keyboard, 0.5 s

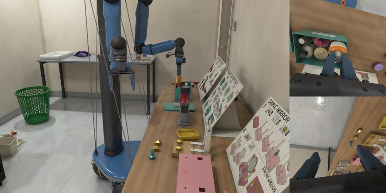R -110 325 1112, 9 90 -42, 97 2 24, 94. L 251 405 1779, 1 100 0, 15 0 99, 19. Base. Camera 1336, 0 31 95, 100 1 0

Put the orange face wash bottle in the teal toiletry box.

L> f52 x18
